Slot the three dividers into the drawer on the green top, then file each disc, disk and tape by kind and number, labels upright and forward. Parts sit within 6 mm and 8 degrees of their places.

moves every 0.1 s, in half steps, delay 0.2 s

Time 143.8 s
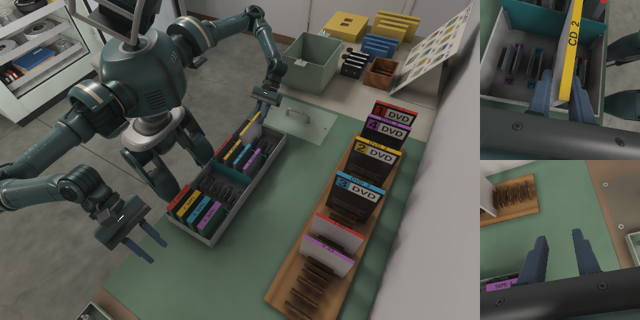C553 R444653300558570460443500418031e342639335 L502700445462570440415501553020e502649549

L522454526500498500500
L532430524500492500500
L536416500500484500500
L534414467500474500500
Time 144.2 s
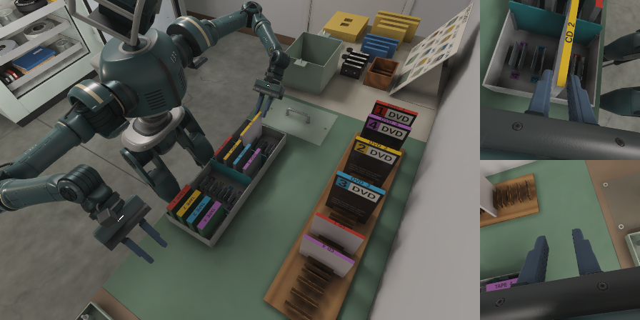C553 R444653301558570460443500418031e342639335 L505692449463570439415501552020e500647552

L534426445500468500500
L535440437500466500500
L538458436500464500500
L537474438500462500500
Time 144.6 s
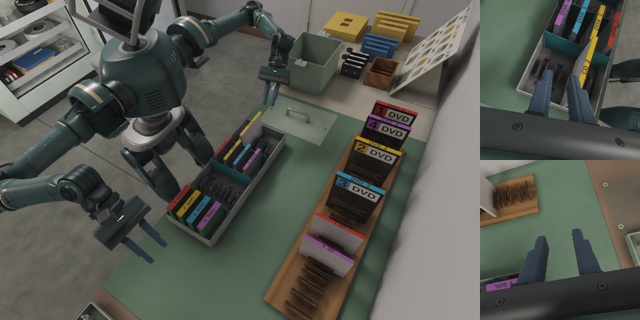C553 R444653300558570460443500418031e342639335 L513675442477570433406501533020e501645550

L537486438500462500500e533500453
L537496438498464500500
L537504440498464500500
L537512440500462500500
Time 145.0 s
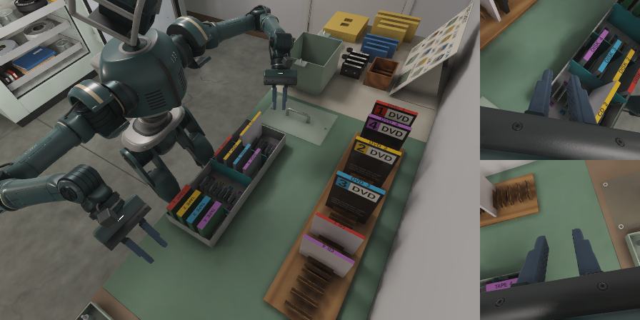C553 R444653301558570460443500418031e342639335 L522669428496570429400500506020e509646540

L537514440500462500500
L537514440500462500500
L539514442500462500500
L536514443500464500500
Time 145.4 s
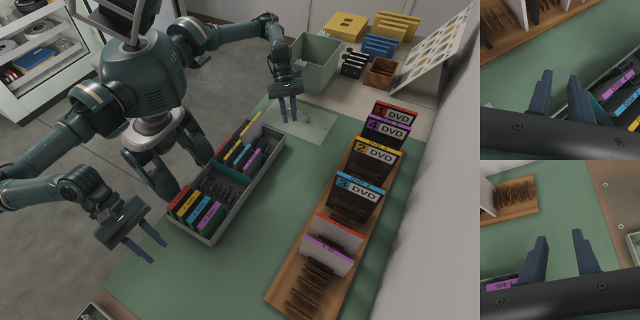C553 R444653301558570459443500418031e342639335 L531672414515570430402500478020e516648528

L536514443500464500500
L537514442500462500500
L536514443500462500500
L536514443500462498500
